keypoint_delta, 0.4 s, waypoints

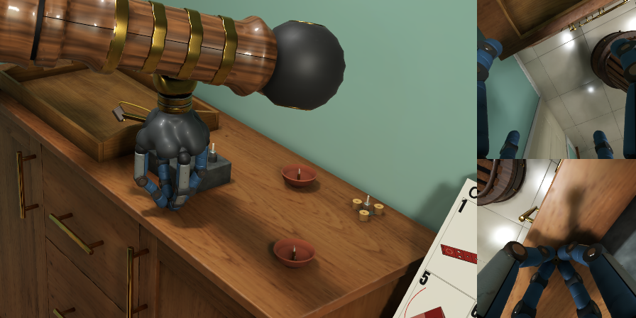R -72 734 1265, 0 100 0, 92 0 39, 12, tips 0 -16 178, 16 0 179, 1 15 178, -16 0 179. L -575 393 1619, 6 100 1, 85 -4 -53, 195, tips 0 110 179, 110 0 179, 0 -110 179, -110 0 179. Camera 758, 3 45 89, 100 -7 0

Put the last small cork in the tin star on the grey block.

R502443513513499506490499500t500511494i482500489m500484491r518500490 L500500500500499499500500499
